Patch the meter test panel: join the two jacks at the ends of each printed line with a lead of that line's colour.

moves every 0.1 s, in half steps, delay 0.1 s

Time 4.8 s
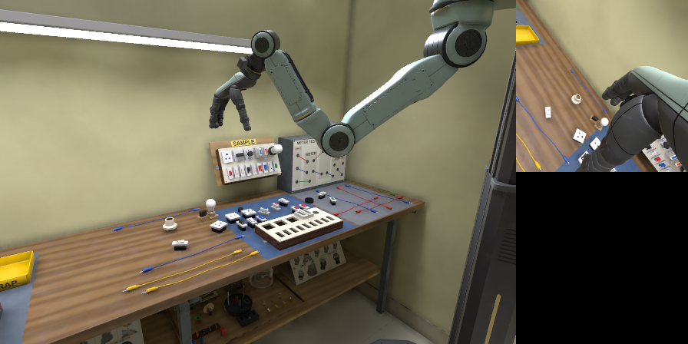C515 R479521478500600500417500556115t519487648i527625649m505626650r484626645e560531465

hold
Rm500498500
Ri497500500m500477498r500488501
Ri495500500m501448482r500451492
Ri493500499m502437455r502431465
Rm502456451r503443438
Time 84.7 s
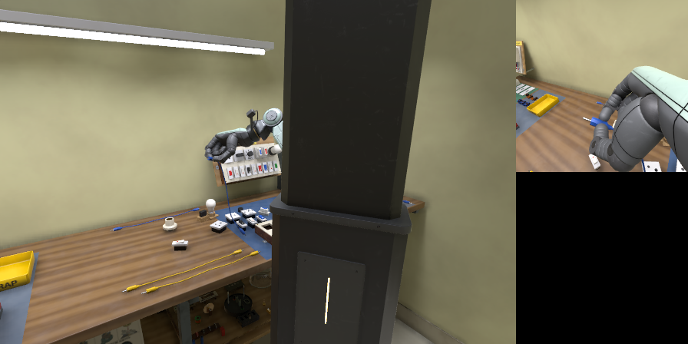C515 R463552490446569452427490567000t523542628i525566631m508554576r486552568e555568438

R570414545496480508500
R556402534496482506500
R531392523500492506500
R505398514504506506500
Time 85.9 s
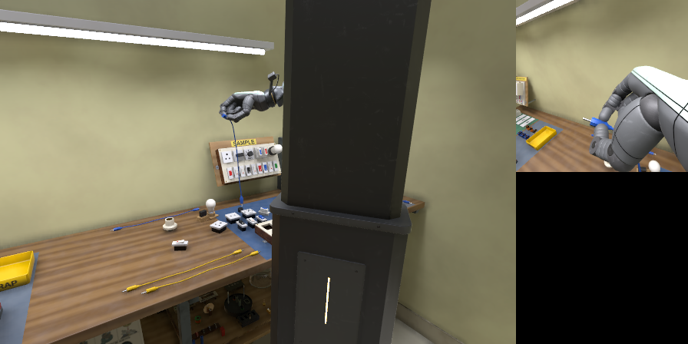C515 R472519501435563458432476569000t523541629i525566631m508554575r486552567e549563460

Ri501497498m500500502r500499502
hold
hold
hold
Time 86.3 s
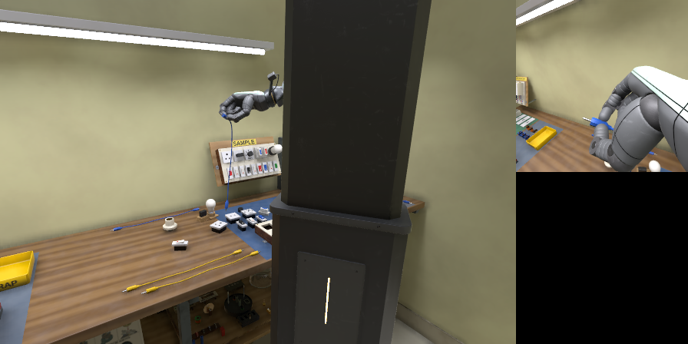C515 R472519501435563458432476569000t523541628i525566631m508554578r486551569e549563460

hold
B500500499
B500500496
B501500489
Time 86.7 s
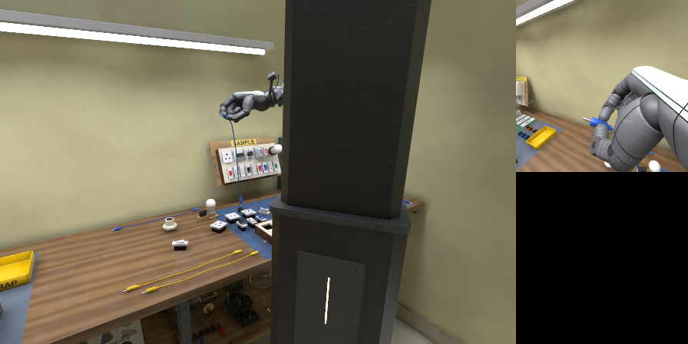C515 R472519501435563458432476569000t523541628i525566631m508554578r486551569e550563460

B502500481
R502500500 B503500474
B504500468
B506500462
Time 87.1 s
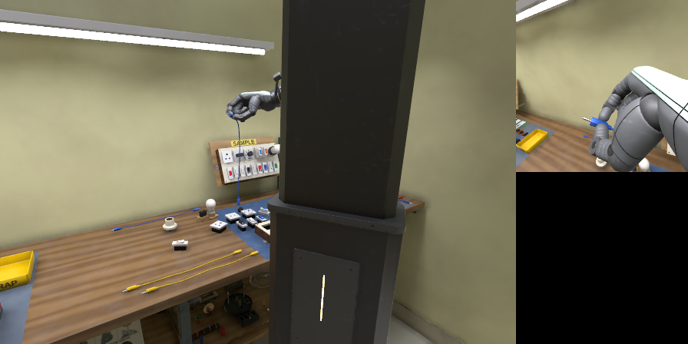C515 R479519508432563463437476574000t523541628i525566631m508554578r486551569e553563461

R502500502 B506500457
B507500452
B507500445
B508500442
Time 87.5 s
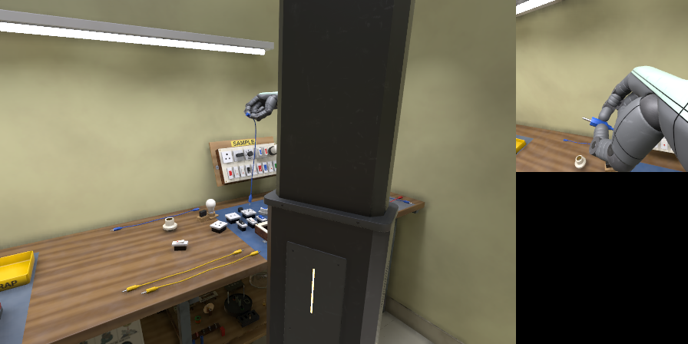C515 R495519520427563473448476582000t523541628i525566631m508554578r486551569e561563463

B508499439
B508499436
R502500500 B508499435
B508499434
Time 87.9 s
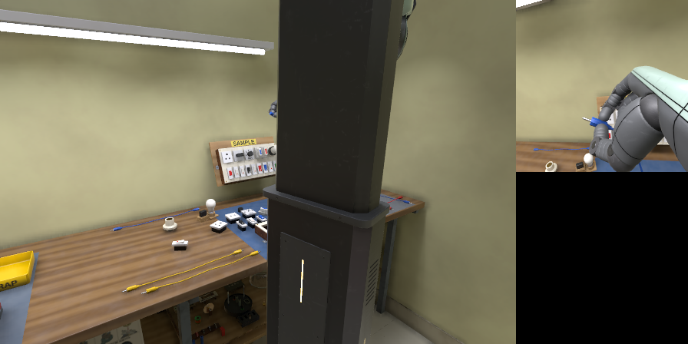C515 R519519533423563487465476590000t523541628i525566631m508554578r486551569e572563464

Rt501504499m500500501r500500501 B508499435
B508499435
B508499437
B507499442
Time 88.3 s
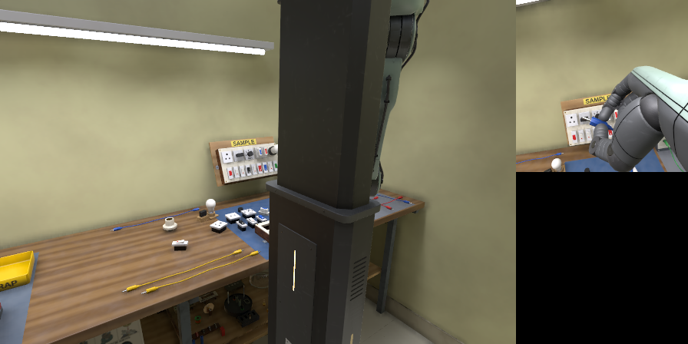C515 R549519541423563505486476596000t523541629i525566631m508554578r486551570e587563462

B507499445
B506499449
B505499455
B504499460
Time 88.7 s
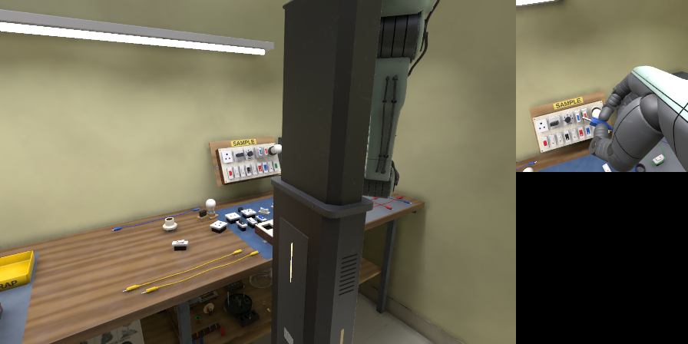C515 R570519543424563517501476597000t523542629i525566631m508554578r486551570e595563459

B504499466
R498500500 B503499473
R498500500 B502499481
B501499488
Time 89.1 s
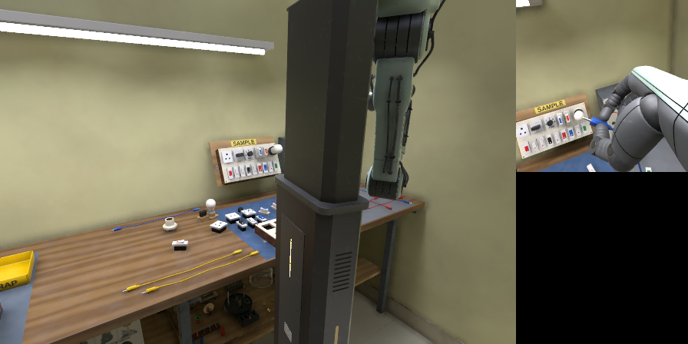C515 R582519543426563523509476597000t523542629i525566631m508554578r486551570e600563457

R496500500 B501499496
B505499503
B513499510
B522500520
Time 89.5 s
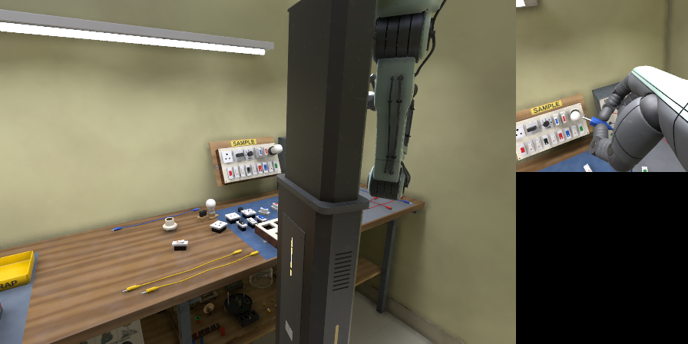C515 R584519543426563524510476596000t523542629i525566631m508554578r486551570e602563458

R508500502 B530500533
B537501541
R500500502 B543502547
B549503551
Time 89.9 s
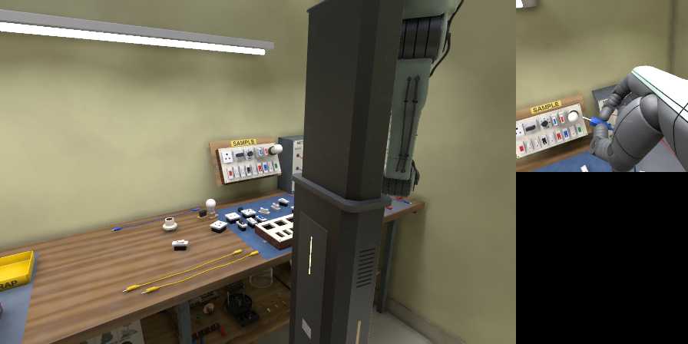C515 R589519549425563519503476597000t523542629i525566631m508554578r486551570e610563463

B554503553
B557504554
B560505556
B562505556
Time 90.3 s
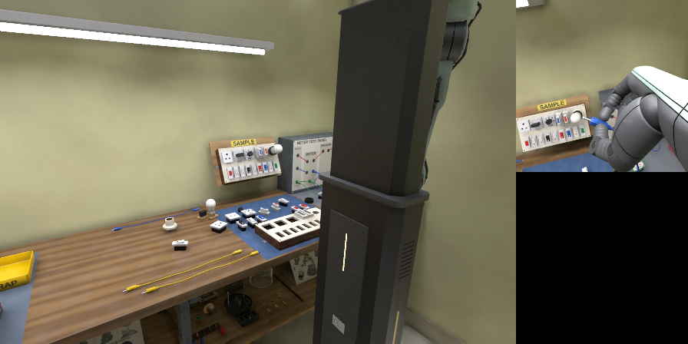C515 R592519559423563507489476596000t523542629i525566631m508554578r486551570e626563477

B563505553
B561505551
B559505548
B556504544
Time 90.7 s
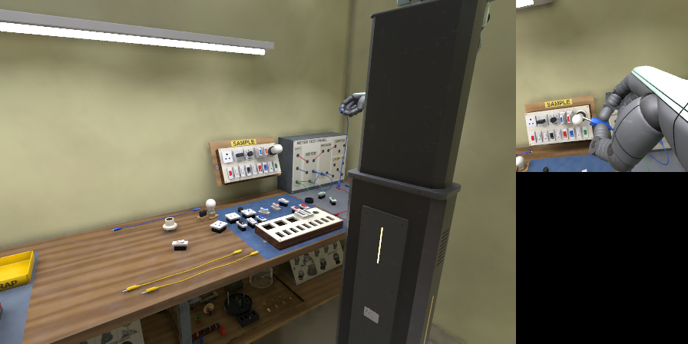C515 R595519572423563495474476593000t523542629i525566631m508554578r486551570e642563496

B551504538
B546504534
B540503529
B533503522
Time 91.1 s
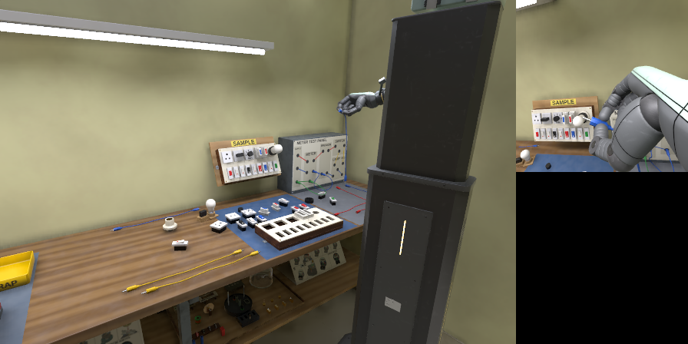C515 R597519582424563485462476589000t523542629i525566631m508554578r486551570e653563514

B525502516
R500498498 B517502510
B509502504
hold
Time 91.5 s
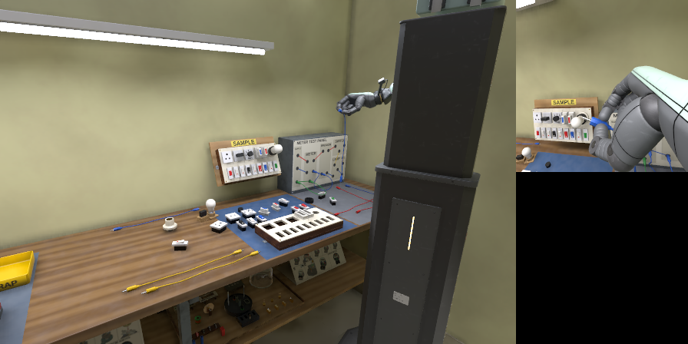C515 R598519588425563481458476587000t523542629i525566631m508554578r486551570e658563524

R498500496
hold
hold
hold
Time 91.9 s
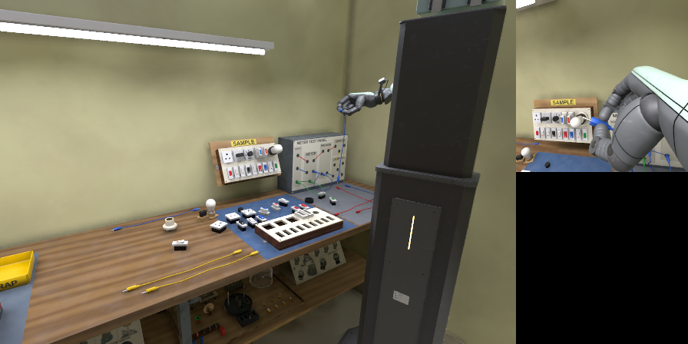C515 R598519588425563481458476587000t523542629i525566631m508554578r486551570e659563524

hold
hold
hold
B500500500
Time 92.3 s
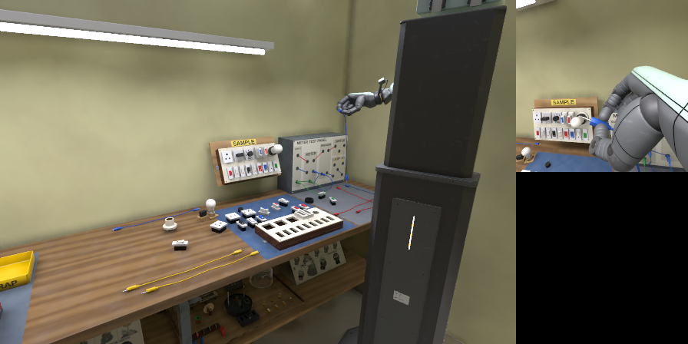C515 R598519588425563481458476587000t523542629i525566631m508554578r486551570e658563524

hold
hold
hold
hold
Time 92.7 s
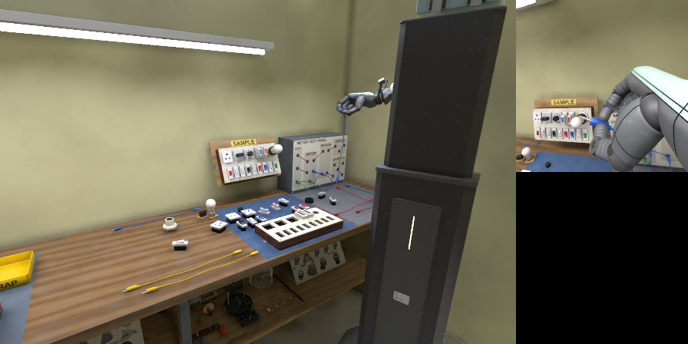C515 R598519588425563481458476587000t523542629i525566631m508554578r486551570e658563524

hold
hold
hold
hold
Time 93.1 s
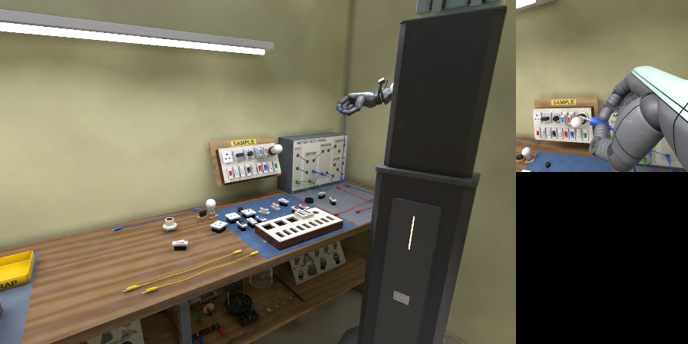C515 R598519588425563481458476587000t523542629i525566631m508554578r486551570e658563524

hold
hold
hold
hold
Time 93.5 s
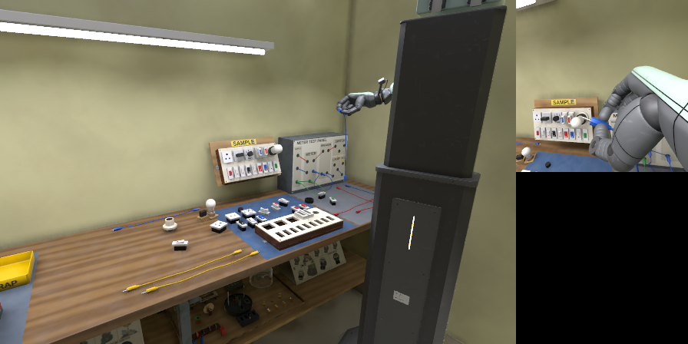C515 R598519588425563481458476587000t523542629i525566631m508554578r486551570e658563524

hold
hold
hold
hold
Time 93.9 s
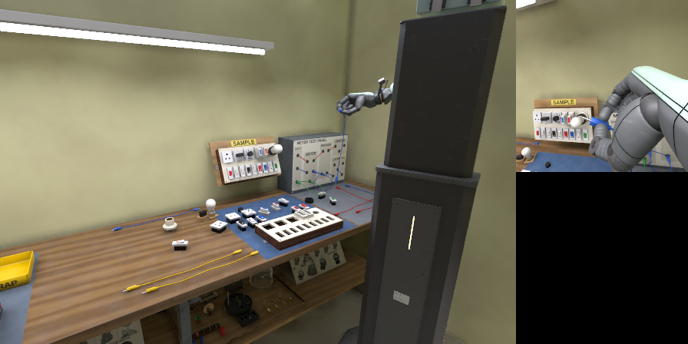C515 R598519588425563481458476587000t523542629i525566631m508554578r486551570e658563524

hold
hold
hold
hold
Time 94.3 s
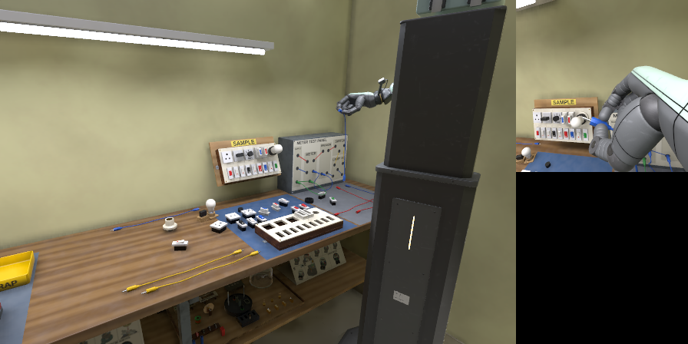C515 R598519588425563481458476587000t523542629i525566631m508554578r486551570e658563524

hold
hold
hold
hold
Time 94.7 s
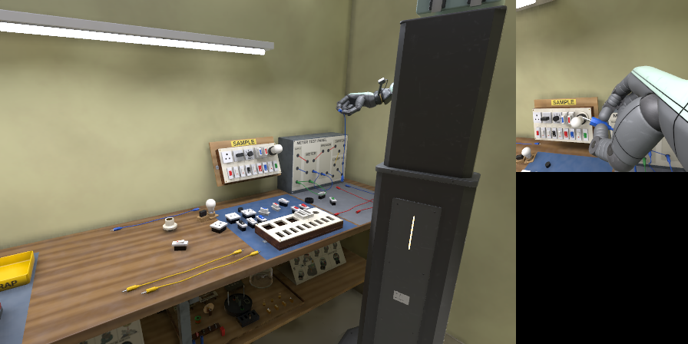C515 R598519588425563481458476587000t523542629i525566631m508554578r486551570e658563524

hold
hold
hold
hold
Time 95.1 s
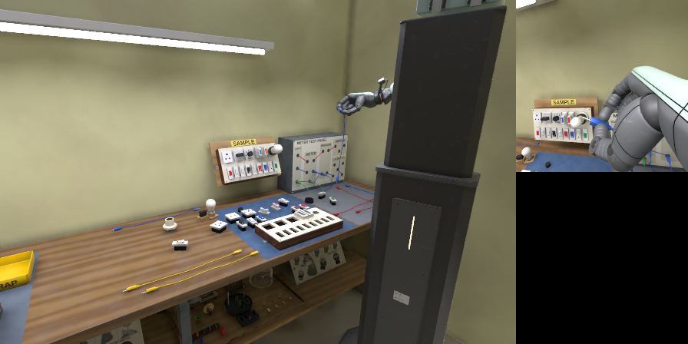C515 R598519588425563481458476587000t523542629i525566631m508554578r486551570e658563524

hold
hold
hold
hold
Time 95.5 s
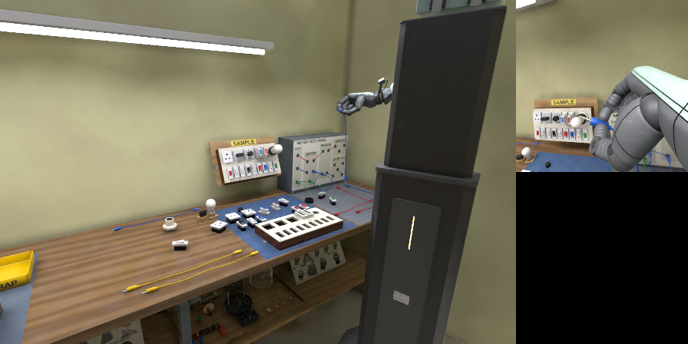C515 R598519588425563481458476587000t523542629i525566631m508554578r486551570e658563524

hold
hold
hold
hold
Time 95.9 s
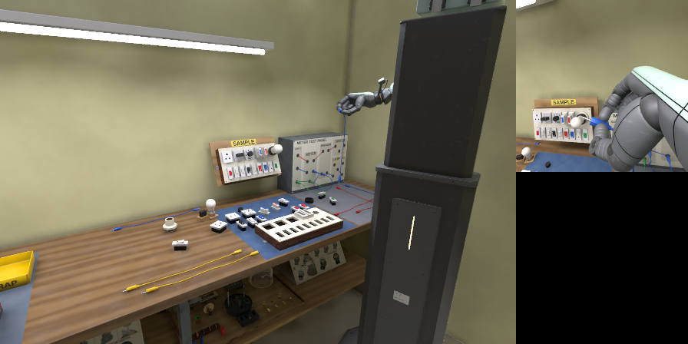C515 R598519588425563481458476587000t523542629i525566631m508554578r486551570e658563524

hold
hold
hold
hold
